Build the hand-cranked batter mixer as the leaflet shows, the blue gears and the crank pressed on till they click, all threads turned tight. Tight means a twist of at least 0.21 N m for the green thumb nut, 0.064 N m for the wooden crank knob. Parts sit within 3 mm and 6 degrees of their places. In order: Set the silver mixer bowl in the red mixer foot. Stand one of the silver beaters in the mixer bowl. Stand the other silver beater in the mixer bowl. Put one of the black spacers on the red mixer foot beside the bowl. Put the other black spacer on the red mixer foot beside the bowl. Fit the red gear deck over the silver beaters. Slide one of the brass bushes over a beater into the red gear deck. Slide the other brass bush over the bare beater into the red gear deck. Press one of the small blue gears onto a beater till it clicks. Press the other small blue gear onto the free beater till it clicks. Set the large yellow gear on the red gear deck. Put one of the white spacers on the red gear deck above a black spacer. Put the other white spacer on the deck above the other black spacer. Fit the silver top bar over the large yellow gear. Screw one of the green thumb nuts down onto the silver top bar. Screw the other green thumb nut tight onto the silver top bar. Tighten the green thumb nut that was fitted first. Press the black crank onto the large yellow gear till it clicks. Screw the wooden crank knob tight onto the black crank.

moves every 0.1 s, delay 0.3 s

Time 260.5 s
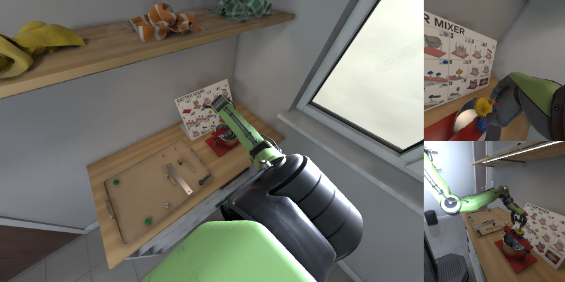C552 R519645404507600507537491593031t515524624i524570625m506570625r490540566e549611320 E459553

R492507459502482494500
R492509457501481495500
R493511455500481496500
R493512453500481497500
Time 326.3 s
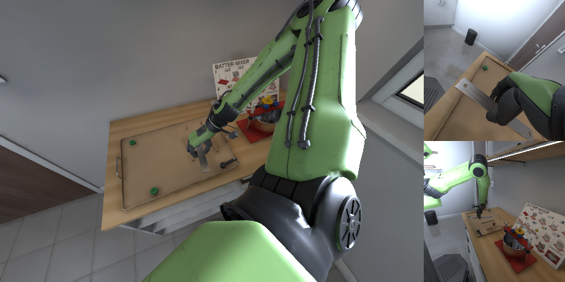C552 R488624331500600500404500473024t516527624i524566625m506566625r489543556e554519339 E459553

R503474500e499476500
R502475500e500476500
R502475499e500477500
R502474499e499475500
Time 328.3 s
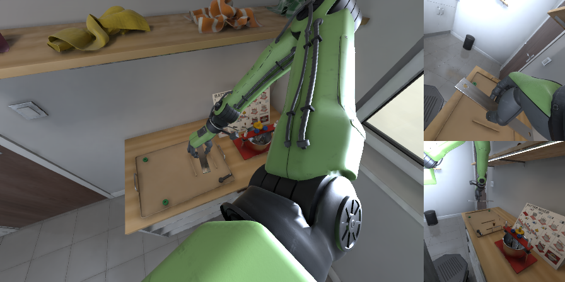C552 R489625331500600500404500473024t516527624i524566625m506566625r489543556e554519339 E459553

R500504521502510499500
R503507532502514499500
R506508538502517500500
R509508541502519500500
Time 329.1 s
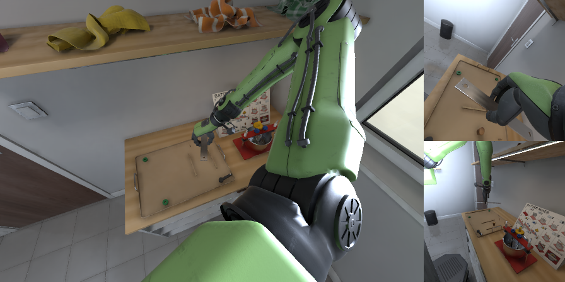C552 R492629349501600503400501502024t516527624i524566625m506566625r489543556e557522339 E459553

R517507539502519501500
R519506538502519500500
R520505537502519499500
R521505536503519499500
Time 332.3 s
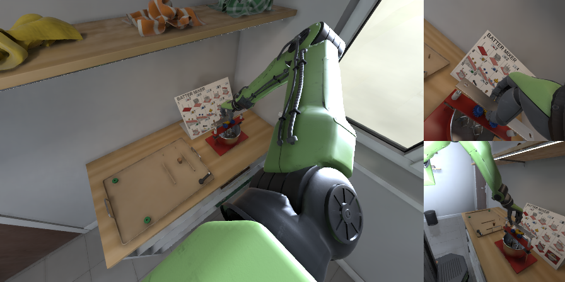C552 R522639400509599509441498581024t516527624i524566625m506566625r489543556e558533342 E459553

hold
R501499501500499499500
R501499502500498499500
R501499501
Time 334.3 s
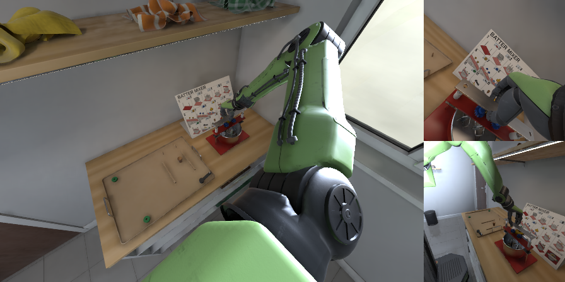C552 R522639401509599508439499579024t515527624i524566625m506566625r489543556e558532342 E459553

hold
hold
hold
R500499500500500500500
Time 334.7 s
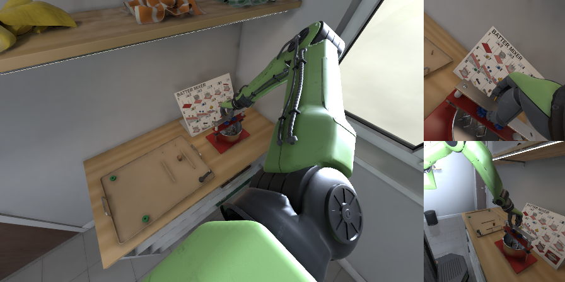C552 R522639401509599508439499579024t515527624i524566625m506566625r489543556e558533342 E459553

R500495500e501496499
R500490500e501491500
R500488500e500489500
hold
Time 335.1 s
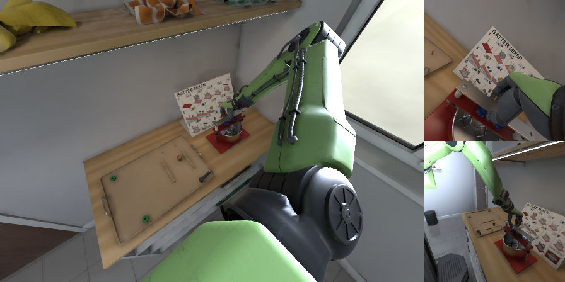C553 R522639401509599508439499579024t515527624i524566625m506566625r489543556e558533342 E459553

hold
hold
Rt503528490
hold
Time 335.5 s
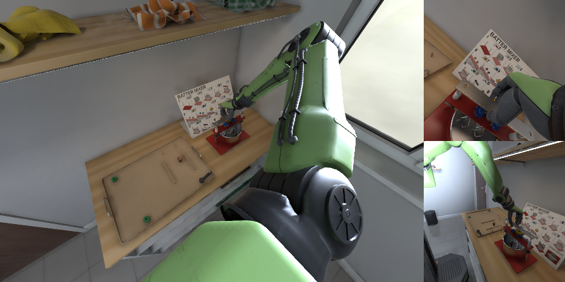C552 R522638401509599508439499579024t515527624i524566625m506566625r489543556e558533342 E459553

R499499499
R499498499500501501500
hold
R500499500499501501500
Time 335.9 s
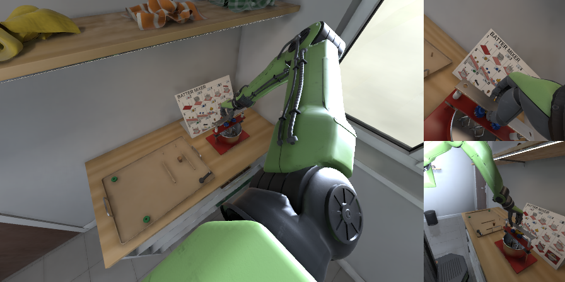C552 R522639401509599508439499579024t515527624i524566625m506566625r489543556e558533342 E459553

hold
hold
hold
R500501500
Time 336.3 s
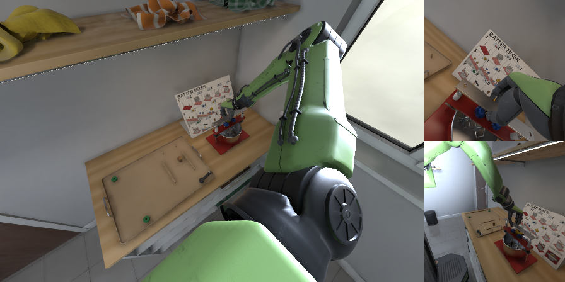C552 R522638401508599507440499580024t515527624i524566625m506566625r489543556e559533342 E459553

R500505500e501506500
R500510500e501511500
R500510500e501511500
R500505500e500505500
Re500501500
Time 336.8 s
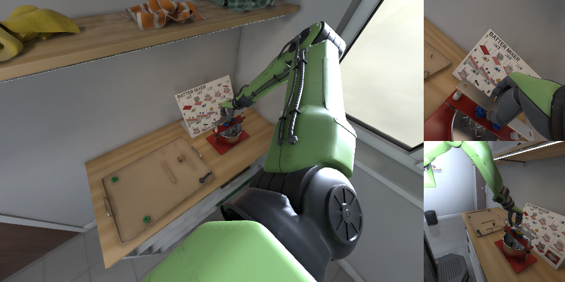C552 R522638401508599507440499580024t515527624i524566625m506566625r489543556e559533342 E459553

R499499499
hold
hold
R500501500
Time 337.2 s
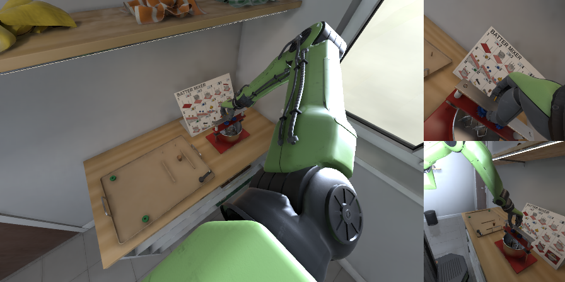C553 R522638401508599507440499580024t515527624i524566625m506566625r489543556e559533342 E459553

R500506500e501507500
R500512500e501513500
R500514500e501515500
R499508501e500509500
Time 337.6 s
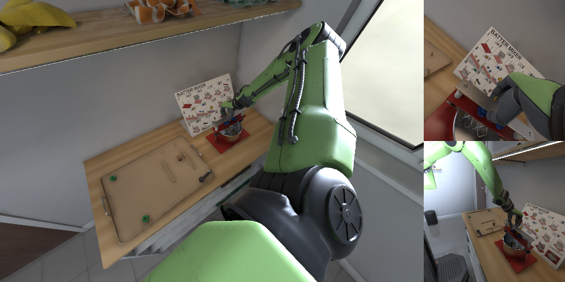C552 R522639401508599507440499580024t515527624i524566625m506566625r489543556e559533342 E459553

R499502500
hold
R500500499
hold
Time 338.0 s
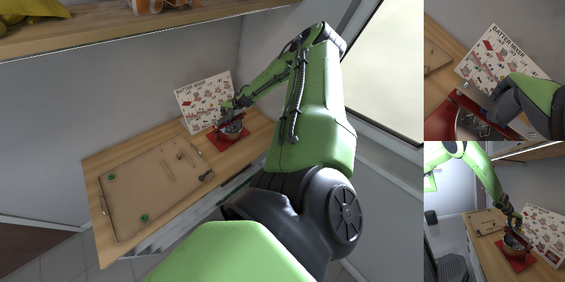C552 R522638401507599507440499580024t515527624i524566625m506566625r489543556e559533342 E459553

Rt503524492i498488496m500488495
Rt501510498i499495499m500495498
Rt500499500i500501500m500501500
Rt500498500i500502500m500502500
Rt500497500i500503500m500503500
Rt500497500i500504500m500504500
Rt500493500i500507500m500507500r500498504
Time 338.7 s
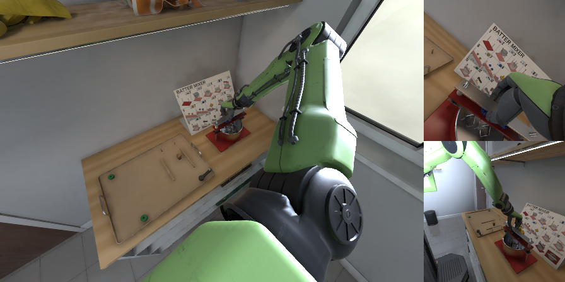C552 R522638401508599507440499580026t515525624i523566626m506567625r489543556e559533342 E459553

Rt500495500r501497506
Rr501498507
R500499500500499500500r500499506
R500495500500496500500r500500504
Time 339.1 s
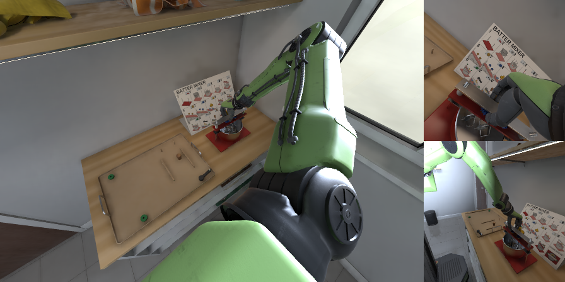C552 R522638401508599507440499580035t515521624i523572626m506572625r489543556e559533342 E459553

R500491500500491500500r500500503
R500490500500489500500
R500491499500490500500
R500492500500491500500
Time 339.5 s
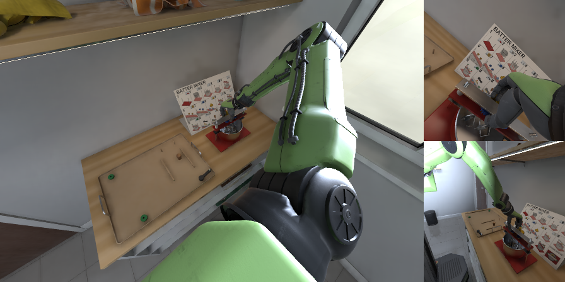C552 R522638401507599507438499579042t515518624i523575625m506575625r490540564e560533341 E459553

R500493500500492500500
R500495500500494500500
hold
hold
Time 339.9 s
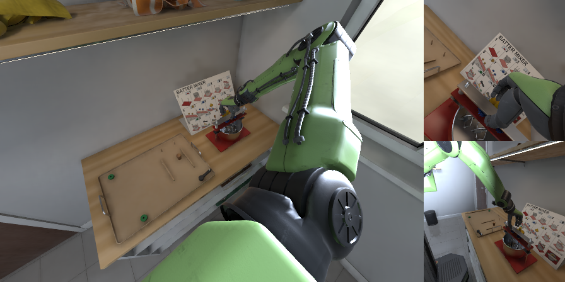C552 R522634401506599508428499569042t515518624i523575625m506575625r490540566e563533340 E459553

hold
Ri500501500
Rt500495501i499507501m499493497
Rt500485501i497518501m499478483
Rt500476500i495524500m499469463
Rt500475498i494522497m500479461
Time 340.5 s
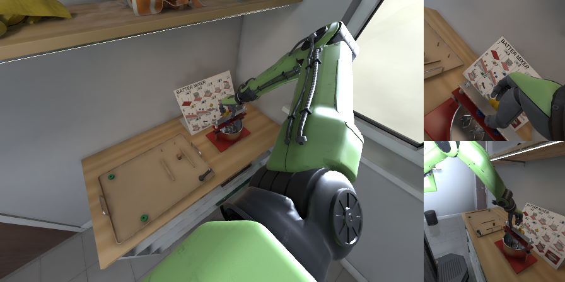C552 R522633401506599509424499565042t515518624i523575625m506575625r490540566e564533339 E459553

Ri495513497m501490471
Rm501499486
Rm501499492
Ri499502499
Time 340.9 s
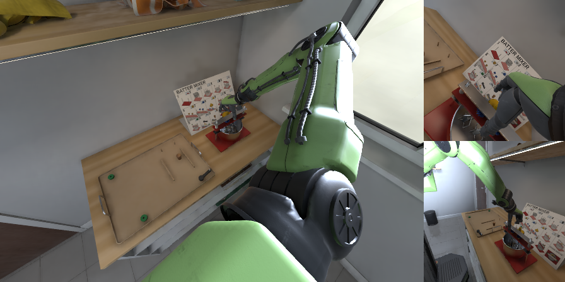C552 R522633401506599509424499565063t515495625i519601626m505545591r490540566e564533339 E459553

hold
Rt500502501i499499501
R500497500500497500500t500514502i500492501
R500493499500492500500t500516501i500488501
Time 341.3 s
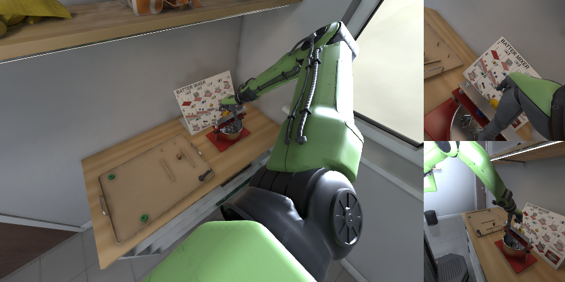C552 R522633401506599509424499565071t515488623i515604624m506543575r490540566e564533339 E459553

R501487499501491504500t500513500i500486500
R503483500502495510500t500506500i500489500
R503484495503497515500i500488500
R499488489503497517500t500502498i500488500
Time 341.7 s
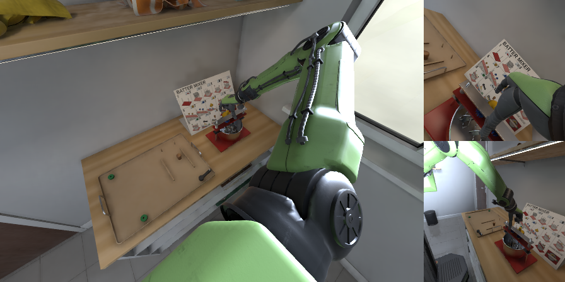C552 R522631401505599509420498560053t515500625i515593626m507543575r490540566e565532339 E459553

R493497487504498513500t500508499i500495500
R488504489508502505500t500510500i500495500
R486508491510506499500t500511500
R488507493510508496500t500505500i500492499m500500499
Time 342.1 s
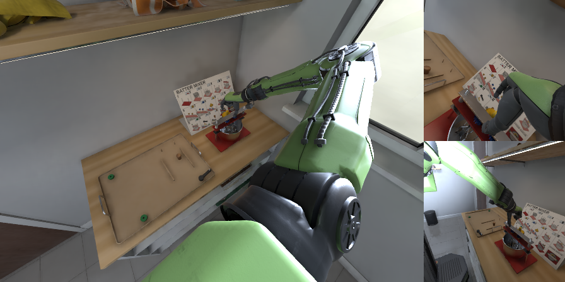C552 R521626399484598513419480555040t515505625i515578625m507543574r490540566e578539333 E459553

R493505493510509495500t501520497i502477495m500500497r500500498
R496503492509509494500t501500500i500499500m499500500r500499500
R497501490509509494500t500499500i500508501m500500501r500500501
R498499488508509493500r500500501
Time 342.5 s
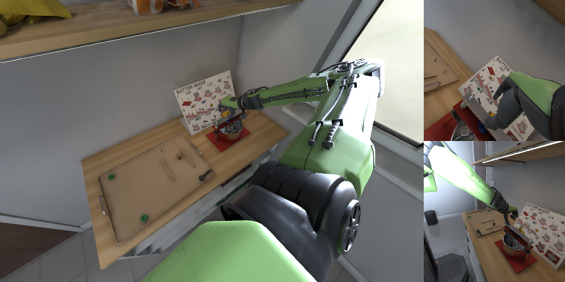C552 R517628396487596527423473559026t515517624i515572625m507543574r490540566e584545329 E459553

R500498486508510493500
R502497484507510493500
R503496482507509493500
R505494479506509492500
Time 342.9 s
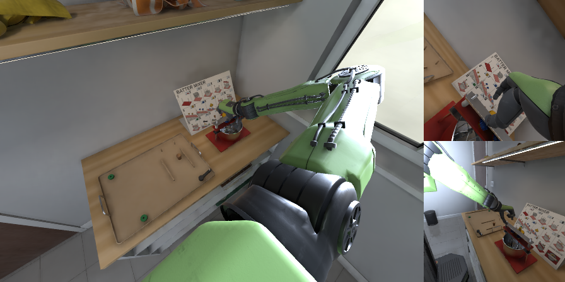C552 R516628392500592539429472565025t515519624i515575625m506543574r490540566e586548327 E459553

R505494474505509492500
R505494469504508492500
R503498461502505493500
R501503452498503495500
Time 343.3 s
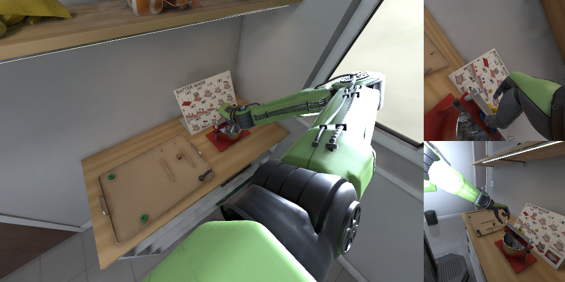C552 R518626384515587546435473571026t515518624i515575625m507543574r490540566e587551326 E459553

R497510448494500498500
R494518448491498501500
R491525452489497505500
R491530455488497508500
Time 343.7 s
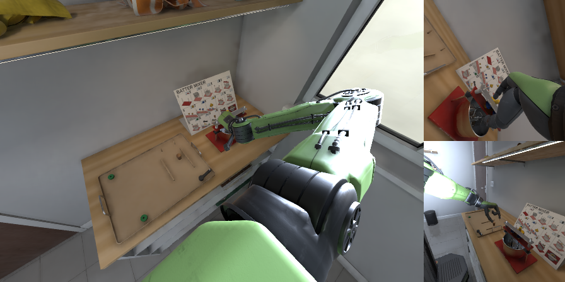C552 R519626368525585546438478575026t515518624i515575625m507543574r490540566e591559322 E459553

R492533458487499509500
R493535459487503510500
R495536463487507510500
R496536469488510510500
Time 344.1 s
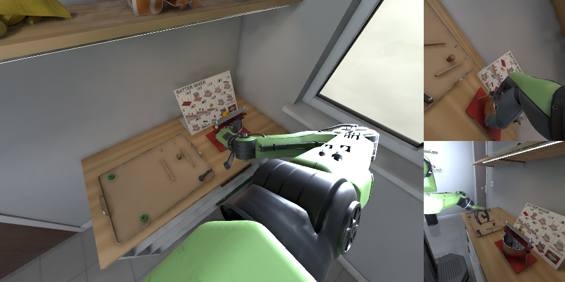C552 R516636348516593533436484575026t515518624i515575625m507543574r490540566e596578308 E459553

R498536476489511508500
R499536483490512506500
R499533489492511504500
R498529492493509503500
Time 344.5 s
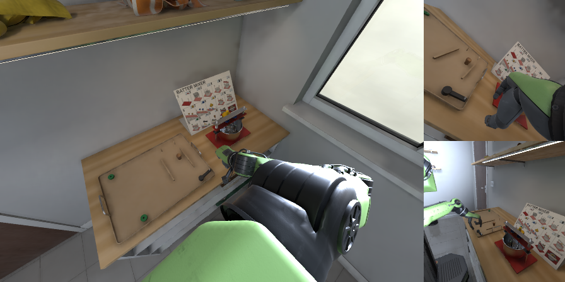C552 R513651334505599515446490584026t515518624i515575625m507543574r490540566e596598286 E459553

R498524494495507502500
R498520495495506502500
R498513496497504501500
R499506498
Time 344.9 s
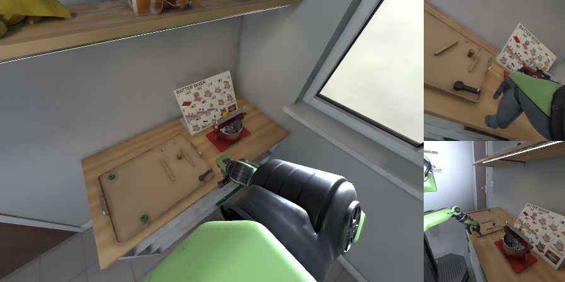C552 R513664328501600504459497591026t515518624i515575625m507543574r490540566e589610271 E459553

hold
hold
B500500501
B500500505
